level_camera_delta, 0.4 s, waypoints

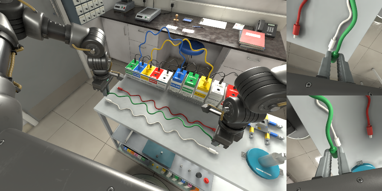R 286 499 175, 7 100 -6, 60 0 80, 14. L -197 517 437, -9 100 3, -33 0 -94, 14. Base. Camera 611, 0 78 63, 100 0 0

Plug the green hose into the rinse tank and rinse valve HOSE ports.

R510446568533524536486 L528465560489477453486 B500500500
